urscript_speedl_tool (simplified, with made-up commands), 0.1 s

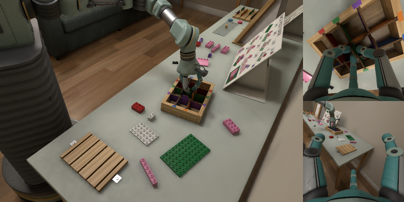R -523 389 320, 99 7 13, 11 26 -96, 142, tips 0 -82 147, 71 41 147, -71 41 147. L 185 580 701, 18 98 -10, -44 -1 -90, 16, tips 0 17 146, 14 -9 146, -13 -8 146. Base. Camera 642, 2 68 73, 100 -3 0

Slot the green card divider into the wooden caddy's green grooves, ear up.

right: speedl(in_tool([0.000, 0.000, 0.000, 0.00, 0.00, 0.00]), a=5)
right: rq_move(0)
right: set_thumb([0.000, 0.000, 0.000])
right: set_index([0.000, 0.000, 0.000])
right: set_middle([0.000, 0.000, 0.000])
left: speedl(in_tool([0.003, -0.004, -0.008, 0.00, 0.00, 0.00]), a=5)
left: rq_move(223)
left: set_thumb([0.000, 0.000, 0.000])
left: set_index([0.000, 0.000, 0.000])
left: set_middle([0.000, 0.000, 0.000])
set_base([0.000, 0.000, 0.00])
